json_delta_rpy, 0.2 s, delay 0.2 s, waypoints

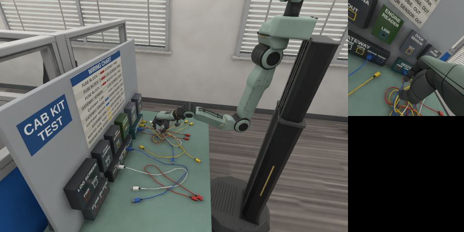R 590 206 105, 30 2 -95, 95 -5 30, 16, tips 19 31 149, 20 81 150, 8 53 89, -13 48 79. Base. Camera 145 1074 816, 31 -79 -53, -92 -39 4

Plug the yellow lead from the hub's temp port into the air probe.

{"arm": {"position": {"x": -2.1, "y": 7.8, "z": -0.1}, "rotation": {"roll": -4.3, "pitch": 0.3, "yaw": 8.0}, "thumb": {"thumb_x": 0.4, "thumb_y": 0.3, "thumb_z": 0.3}, "index": {"index_x": -0.1, "index_y": 0.1, "index_z": 0.0}, "middle": {"middle_x": -0.1, "middle_y": 0.3, "middle_z": -0.4}, "ring": {"ring_x": 0.0, "ring_y": -0.1, "ring_z": 0.0}}, "base": {"forward": -0.1, "left": 0.0, "turn_left": 0.0}}
